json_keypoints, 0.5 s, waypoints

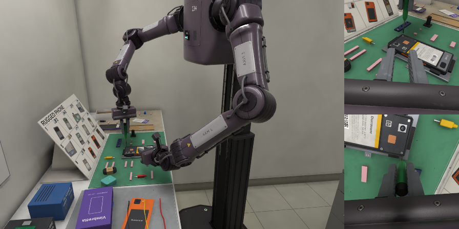R 406 -171 112, 0 0 -100, 100 8 0, 14. L 354 6 90, 31 -93 -21, -95 -31 0, 20. Base. Camera 504 862 562, -30 -89 -34, -95 32 0
{"right": {"points": [405.8, -171.4, 231.7, 389.0, -172.6, 111.7, 422.7, -169.8, 111.7]}, "left": {"points": [317.2, 117.8, 115.2, 335.0, 0.0, 90.4, 372.9, 12.5, 90.2]}, "base": [0.0, 0.0, 0.000]}

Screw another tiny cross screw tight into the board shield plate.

{"right": {"points": [405.2, -171.5, 222.9, 395.6, -171.9, 102.8, 415.6, -170.7, 102.9]}, "left": {"points": [317.2, 117.9, 115.1, 335.0, 0.1, 90.4, 372.8, 12.6, 90.3]}}
